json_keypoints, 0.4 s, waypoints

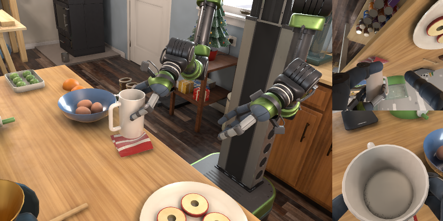R 676 60 125, 72 -26 -64, -34 -94 0, 66, tips 0 -42 145, 12 41 147, -12 41 146. L 545 303 136, 52 -51 -68, 80 57 18, 49, tips 0 34 145, 12 -15 146, -12 -49 146. Camera 1063 663 532, -57 -66 -50, -78 63 6
{"right": {"points": [590.1, 91.0, 202.6, 690.9, 99.8, 125.1, 661.7, 19.4, 125.2], "thumb": [0.0, -41.8, 144.8], "index": [11.5, 40.5, 146.6], "middle": [-11.5, 41.2, 146.4]}, "left": {"points": [482.3, 364.7, 217.7, 572.5, 322.9, 142.1, 517.4, 283.4, 129.7], "thumb": [0.0, 33.9, 145.4], "index": [11.5, -15.2, 146.4], "middle": [-11.5, -49.0, 146.4]}}

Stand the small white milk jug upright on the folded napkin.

{"right": {"points": [588.6, 91.4, 174.2, 687.4, 93.0, 97.4, 663.2, 26.5, 97.5], "thumb": [0.0, -21.1, 141.7], "index": [11.5, 25.9, 144.6], "middle": [-11.5, 24.7, 144.3]}, "left": {"points": [481.7, 364.8, 218.0, 571.8, 322.9, 142.5, 516.9, 283.5, 130.1], "thumb": [0.0, 34.0, 145.3], "index": [11.5, -16.0, 146.8], "middle": [-11.5, -49.3, 146.4]}}
